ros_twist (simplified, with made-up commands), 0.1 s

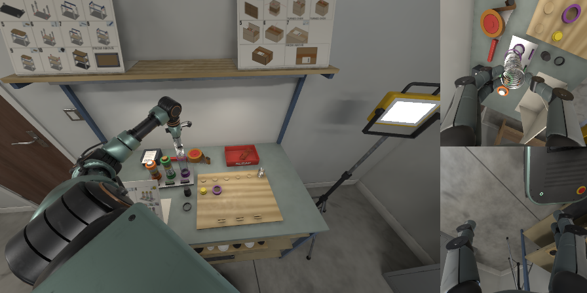R 74 -277 642, 14 -4 -99, 5 100 -4, 126, tips 0 -75 146, 12 74 147, -12 74 147. L 464 563 1178, 9 16 -98, -52 -83 -18, 33, tips 0 26 145, 12 -24 146, -12 -24 146. Base. Head 35 43. Camera 119 49 1699, 60 42 -69, 57 -82 0

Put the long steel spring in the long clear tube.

right_twist: {linear: {x: 0.000, y: 0.000, z: 0.000}, angular: {x: 0.00, y: 0.00, z: 0.00}}
right_gripper: {position: 0.126}
right_thumb: {thumb_x: 0.000, thumb_y: 0.000, thumb_z: 0.000}
right_index: {index_x: 0.000, index_y: 0.000, index_z: 0.000}
right_middle: {middle_x: 0.000, middle_y: 0.000, middle_z: 0.000}
left_twist: {linear: {x: 0.024, y: 0.043, z: 0.000}, angular: {x: -0.31, y: 0.20, z: 0.00}}
left_gripper: {position: 0.018}
left_thumb: {thumb_x: 0.000, thumb_y: 0.000, thumb_z: 0.000}
left_index: {index_x: 0.000, index_y: 0.000, index_z: 0.000}
left_middle: {middle_x: 0.000, middle_y: 0.000, middle_z: 0.000}
cmd_vel: {linear: {x: 0.000, y: 0.000}, angular: {z: 0.00}}
head: {pan: 0.00, tilt: 0.00}
